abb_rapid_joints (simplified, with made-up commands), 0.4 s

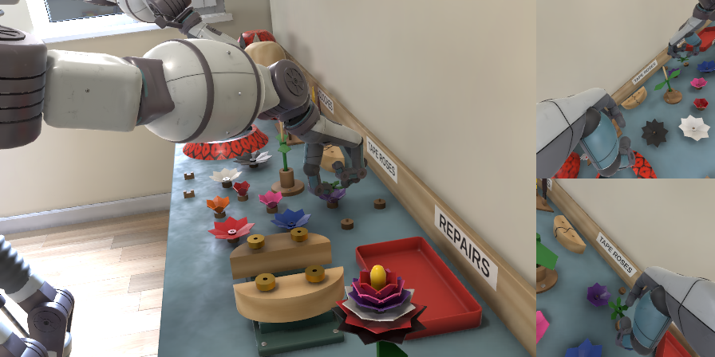R joints 90 42 -92 89 -128 45 -144, 813 -152 69, 3 -5 -100, 91 42 0, 12, tips 24 33 134, 26 78 135, 9 54 90. L joints 88 68 -83 129 46 -65 61, 599 240 195, -1 0 -100, -99 13 1, 10, tips 24 -36 133, 26 -80 135, 9 -54 93. Torso joints 516. Base. Camera 691 -1054 503, -1 92 -40, 99 -3 -10
T_ROB_R: MoveAbsJ [89.8,42.0,-92.0,88.9,-128.0,44.8,-144.2], v10, fine, tool0;
T_ROB_R: g_MoveTo 12.1;
T_ROB_R: Set_thumb [24.0,33.5,133.7];
T_ROB_R: Set_index [26.2,77.8,135.2];
T_ROB_R: Set_middle [8.6,54.1,89.7];
T_ROB_L: MoveAbsJ [88.1,68.3,-83.1,128.8,45.5,-65.3,61.3], v10, fine, tool0;
T_ROB_L: g_MoveTo 10.4;
T_ROB_L: Set_thumb [24.1,-36.2,133.1];
T_ROB_L: Set_index [26.2,-80.0,135.4];
T_ROB_L: Set_middle [8.6,-54.0,93.1];
Set_torso [515.9];
Set_base [0.0,0.0,0.0];

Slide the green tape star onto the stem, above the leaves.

T_ROB_R: MoveAbsJ [91.4,38.9,-88.4,100.6,-138.7,66.9,-117.5], v300, fine, tool0;
T_ROB_R: g_MoveTo 10.6;
T_ROB_R: Set_thumb [24.0,34.5,132.6];
T_ROB_R: Set_index [26.2,77.0,135.1];
T_ROB_R: Set_middle [8.6,54.1,90.1];
T_ROB_L: g_MoveTo 10.6;
T_ROB_L: Set_thumb [24.2,-36.2,133.1];
T_ROB_L: Set_index [25.6,-80.3,135.3];
T_ROB_L: Set_middle [8.6,-54.0,93.3];
Set_base [0.0,0.1,0.0];
